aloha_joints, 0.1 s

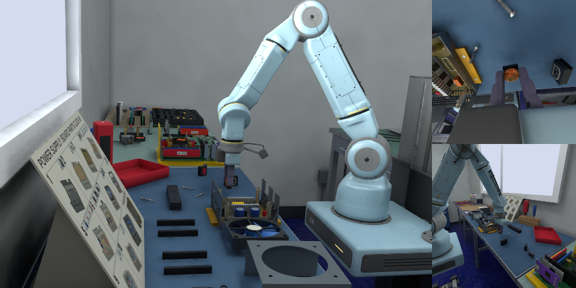R joints 32 25 25 128 -29 35 -5, 435 -78 50, 0 0 -100, 9 -100 0, 23. Torso joints 458. Base. Camera 693 1067 411, -18 -96 -21, -98 17 6
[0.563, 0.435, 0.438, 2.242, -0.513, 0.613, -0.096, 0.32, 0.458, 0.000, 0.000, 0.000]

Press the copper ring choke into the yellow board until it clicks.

[0.573, 0.429, 0.485, 2.243, -0.540, 0.632, -0.210, 0.00, 0.458, 0.000, 0.000, 0.000]
